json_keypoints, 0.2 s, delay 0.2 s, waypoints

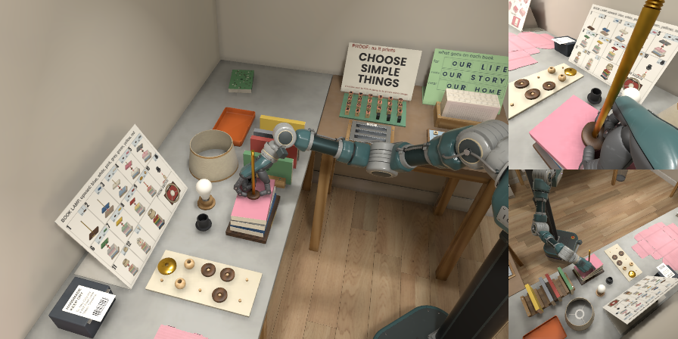R 473 -561 103, 18 38 -91, 91 -42 0, 24, tips 17 20 107, 17 73 108, 6 45 64, -10 42 58, -22 41 53. Base. Camera 874 207 1054, -34 -64 -69, -88 48 -1
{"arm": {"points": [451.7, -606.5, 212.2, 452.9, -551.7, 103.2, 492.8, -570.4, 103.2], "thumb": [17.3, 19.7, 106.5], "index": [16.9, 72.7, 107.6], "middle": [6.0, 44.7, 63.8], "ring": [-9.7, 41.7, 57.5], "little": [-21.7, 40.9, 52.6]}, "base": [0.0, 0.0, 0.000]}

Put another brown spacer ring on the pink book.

{"arm": {"points": [452.2, -606.6, 213.4, 454.5, -552.5, 104.3, 492.2, -570.1, 104.3], "thumb": [17.8, 20.7, 106.6], "index": [16.9, 71.2, 107.6], "middle": [6.1, 44.8, 63.9], "ring": [-9.9, 41.1, 58.0], "little": [-21.4, 40.9, 52.5]}, "base": [-0.1, -0.2, 0.000]}
